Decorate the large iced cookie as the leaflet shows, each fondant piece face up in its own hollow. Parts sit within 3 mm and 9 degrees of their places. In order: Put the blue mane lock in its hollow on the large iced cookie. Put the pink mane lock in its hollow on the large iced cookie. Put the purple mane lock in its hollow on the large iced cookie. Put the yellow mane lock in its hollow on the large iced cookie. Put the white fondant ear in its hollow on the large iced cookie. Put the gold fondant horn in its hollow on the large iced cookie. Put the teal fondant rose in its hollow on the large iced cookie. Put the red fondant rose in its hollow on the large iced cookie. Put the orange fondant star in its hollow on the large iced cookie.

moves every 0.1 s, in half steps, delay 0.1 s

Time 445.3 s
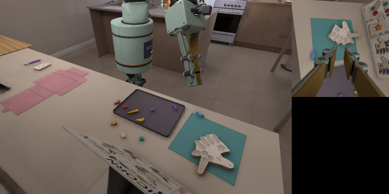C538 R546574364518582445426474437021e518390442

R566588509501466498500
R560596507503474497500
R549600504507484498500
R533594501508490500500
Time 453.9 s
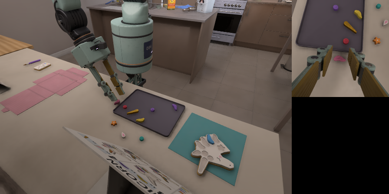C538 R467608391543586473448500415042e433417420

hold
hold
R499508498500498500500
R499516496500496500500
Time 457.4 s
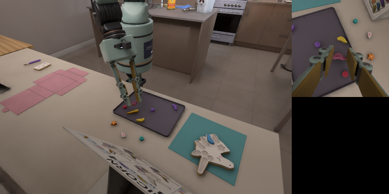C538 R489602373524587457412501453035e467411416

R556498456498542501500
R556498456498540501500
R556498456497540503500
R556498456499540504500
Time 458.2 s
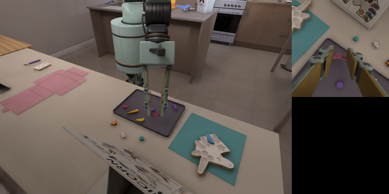C538 R512601356496587451400501509035e509411416

R545500465498532501500
R543500467499530502500
R543500467499530502500
R542502470499530502500
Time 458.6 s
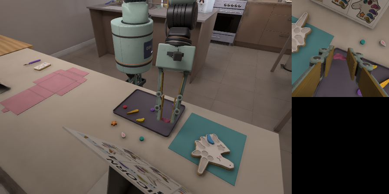C538 R521601349485587453405500531035e523413418

R540502470498530501500
R538502469498528501500
R540500468498528499500
R542502468500530500500
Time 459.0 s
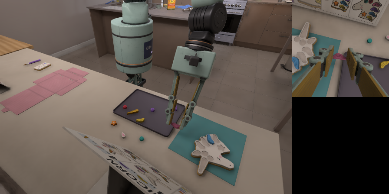C538 R530601342475586457414500550035e534417418

R545504467498532499500
R550504464498534499500
R553506461498536501500
R551508460498536501500
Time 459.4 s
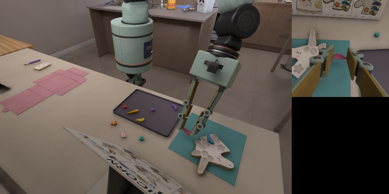C538 R539602335465587464428500569035e543424416

R547512466498532499500
R534516474498524499500
R521518485498514499500
R490494507500492500500
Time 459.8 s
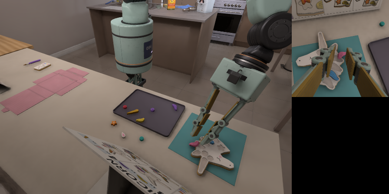C538 R548605329457586473445499583029e551434413

hold
R487484509499492498504
hold
hold
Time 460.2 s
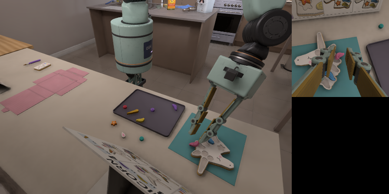C538 R546604330459587471441499580029e550432414

R500498500
hold
hold
hold
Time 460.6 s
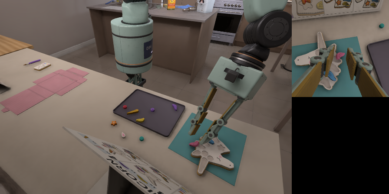C538 R546604330459587471441499581033e550433413

hold
R500500500498496501503
R500498500498488501503
R500498500495476503503
R500496500495468503497
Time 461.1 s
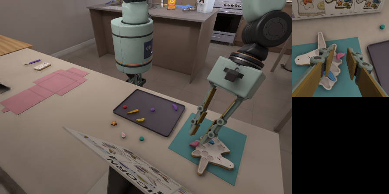C538 R546604330460586469438499578034e550432414

R501498502495462503500
R499498502495460503500
R499500502495460503500
R500498500496462501500
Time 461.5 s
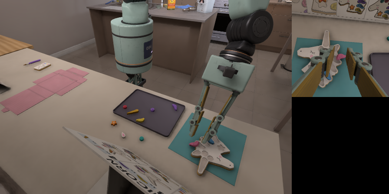C538 R546603330467584456420500560030e548428416

R500498500496462501500
R498498499496464501500
R499500502498464501500
R500498500498462501500
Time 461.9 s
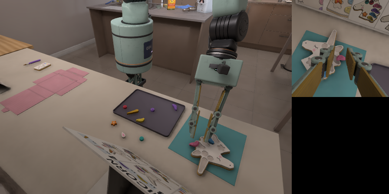C538 R546603330479582446407500537030e544425416

R498498499496462501500
R498498499496462501500
R500500500496460501500
R500498500496460501500
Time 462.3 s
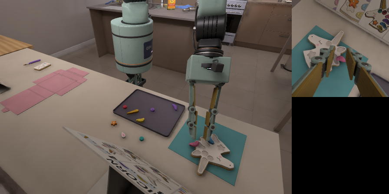C538 R546603331492580441401499511030e538423415

R498498499494458500500
R498498499494458500500
R498500499492458498500
R498500499492460498500
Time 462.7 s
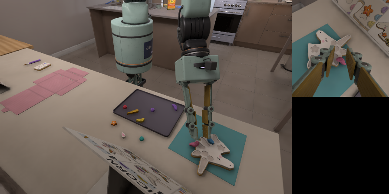C538 R546602331508578437402496483030e529422412

R498500499492458498500
R498500501490458497500
R496500501490458497500
R498498499489458495500
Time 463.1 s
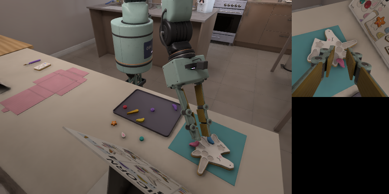C538 R545602331525574438410494457030e518424408

R496498499489458495500
R494500498490458493500
R494500498490458493500
R495500496490458493500
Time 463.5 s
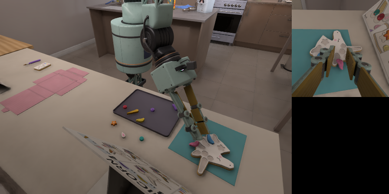C538 R545602332543569442426491434030e506427403

R495500496490458491500
R493502496492456491500
R492502498492456491500
R493500496494458492500
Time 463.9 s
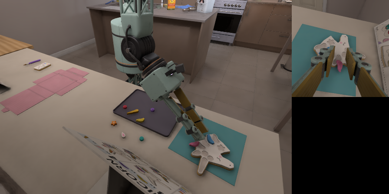C538 R544602332560564452447488416030e492433398

R493502494494458492500
R495504495495458495500
R495504495495460495500
R495506495497464497500
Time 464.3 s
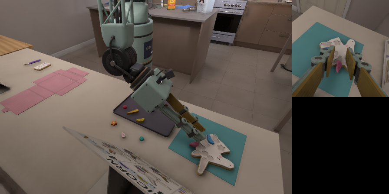C538 R543603331574560470473486405030e482439394

R495510495497472497490
R497512497499480498500
R500514500499490498500
hold
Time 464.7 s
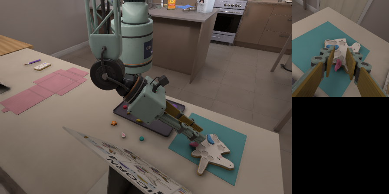C538 R542605331579559485493484402028e478446390

R500502500
hold
R500500500500500500500
R500500500
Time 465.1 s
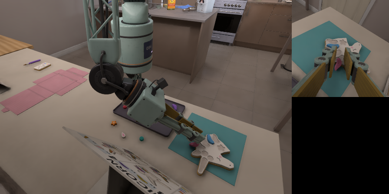C538 R543605331580558486494484401020e477448389

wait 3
R499508496504498501500
R498516493506498502500
R500522494
R501520498502498501500
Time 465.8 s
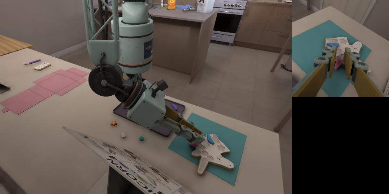C538 R542607330580559488495486401020e477449389

R499514496
R499510496
R500506500
hold
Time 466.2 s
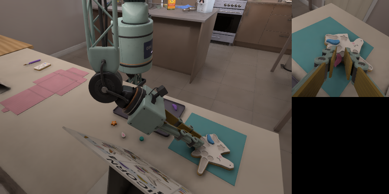C538 R542610329580559489496487401020e477453387

hold
R500500500500500500489
R500500500
hold
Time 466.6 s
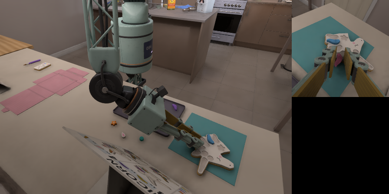C538 R542611329580559489496487401020e477453387

hold
hold
R500500500500500500495
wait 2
R500484500
R500468500501502502500
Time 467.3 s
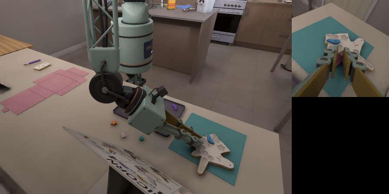C538 R542611329580559489496487401014e477453387

R502456499506506508500
R507460496512510516500
R512474495519514522500
R514486496522518525500
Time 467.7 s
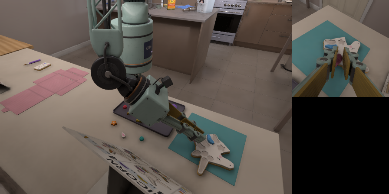C538 R543603329576564488491492401014e480444391

R512494495520520524500
R512496495519522526500
R510498495518526526500
R512498495516528525500
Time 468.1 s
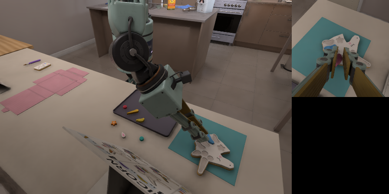C538 R545601328563577489477504403014e489435396

R510502495512528524500
R512502495510530522500
R511504497509532521500
R509504496507532521500
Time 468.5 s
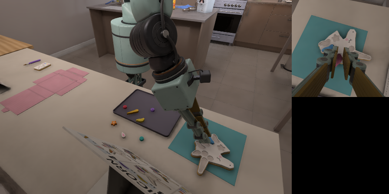C538 R547602327548586485456508410014e499429401

R509504496505532520500
R509508496505532518500
R507512498504530516500
R507512498501526513500
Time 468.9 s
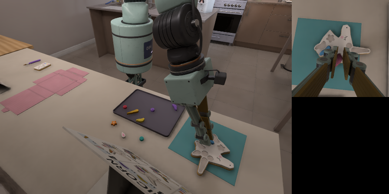C538 R549603326533592479437506423014e508425405

R504516499499518510500
R502518501500510506500
R500514500
hold
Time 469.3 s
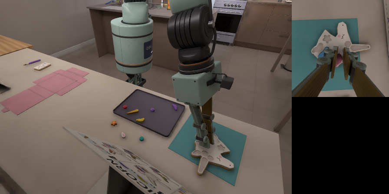C538 R550606326525594476428502431014e515425406

R500500500
hold
R500502500
R500508500
R501514498
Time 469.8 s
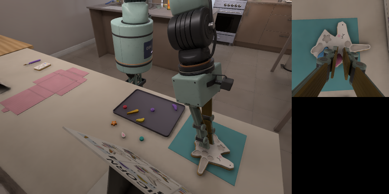C538 R550606326526594476428502431014e515426405

R501518498
R500516500
R500512500
R500510500
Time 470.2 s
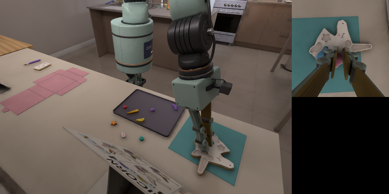C538 R550610326526594477428502431014e515428404

hold
hold
hold
R500500500500500500514
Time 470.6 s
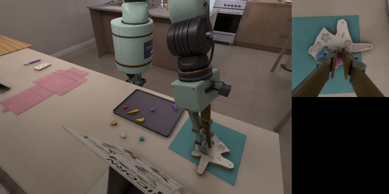C538 R550611326526594476428502431014e515429403

R500500500500500500504
hold
hold
hold
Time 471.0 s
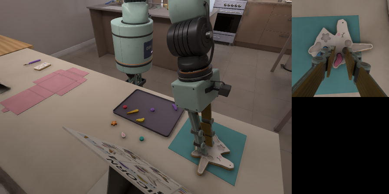C538 R550611325526594476428502431024e515429403

hold
R500496500
R500482500
R499466502500502500527
R497462512500514500500
